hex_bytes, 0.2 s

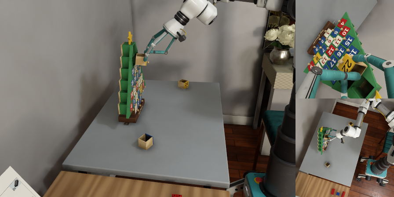R -14 358 1054, -65 76 4, -76 -65 4, 44, tips 0 30 179, 24 12 202, -26 13 201. Camera 653, -2 47 88, 100 5 0

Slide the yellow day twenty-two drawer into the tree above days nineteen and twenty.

7CA7FE8707DD7FF826D4A800800800800800800800800800
